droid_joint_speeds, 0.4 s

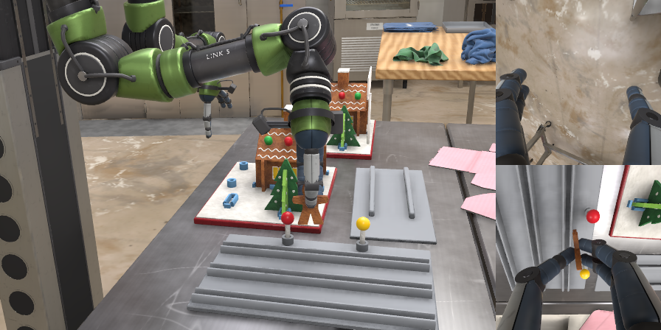R joints -4 11 93 -37 -97 -103, 544 -249 987, 0 5 -100, -17 98 5, 1, tips 0 -11 145, 12 7 147, -12 8 146. L joints 82 -3 89 0 -103 -1, 135 596 859, 6 38 -92, -14 -91 -39, 126, tips 0 75 145, 12 -74 147, -12 -74 147. Torso joints 788. Base. Camera 653 -1046 1334, -24 91 -35, 97 24 -3

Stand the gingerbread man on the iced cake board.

[-0.35, -0.52, 0.58, 0.26, 0.44, -0.80, 1.00, 0.000, 0.000, 0.000, 0.000, 0.000, 0.000, 0.000, 0.000, 0.000, -0.01, 0.00, 0.00, 0.00, 0.00, 0.01, 0.00, 0.000, 0.000, 0.000, 0.000, 0.000, 0.000, 0.000, 0.000, 0.000, 0.000, 0.000, 0.000, 0.000]
